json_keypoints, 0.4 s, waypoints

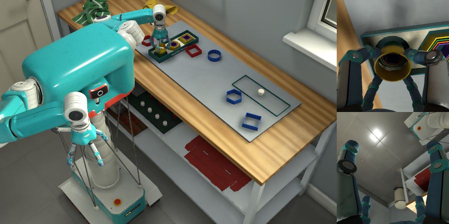R 431 -241 388, 0 0 -100, 0 100 0, 126, tips 0 -73 123, 72 0 123, 0 72 123, -72 0 123. L -109 548 77, 0 0 -100, -57 82 0, 54, tips 0 33 123, 34 0 123, 0 -34 123, -33 0 123. Base. Camera 1206 -560 1459, -50 44 -75, 67 74 -2
{"right": {"points": [430.1, -241.2, 507.8, 430.6, -314.0, 387.6, 430.5, -167.9, 387.9], "thumb": [0.0, -72.6, 123.2], "index": [72.4, 0.0, 123.3], "middle": [0.0, 72.4, 123.3], "ring": [-72.4, 0.0, 123.3]}, "left": {"points": [-108.5, 547.8, 196.9, -129.8, 577.9, 76.9, -87.6, 517.6, 76.9], "thumb": [0.0, 33.2, 122.8], "index": [33.7, 0.0, 122.5], "middle": [0.0, -33.8, 122.5], "ring": [-33.2, 0.0, 122.6]}, "base": [0.0, 0.0, 0.000]}

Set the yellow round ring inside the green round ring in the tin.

{"right": {"points": [430.4, -241.3, 507.3, 430.8, -314.1, 387.2, 430.8, -168.0, 387.5], "thumb": [0.0, -72.5, 123.2]}, "left": {"points": [-109.4, 547.7, 176.6, -125.7, 571.5, 56.5, -92.1, 523.5, 56.7], "thumb": [0.0, 26.1, 120.8], "index": [22.7, 0.0, 119.5], "middle": [0.0, -22.8, 119.5], "ring": [-22.2, 0.0, 119.6]}}
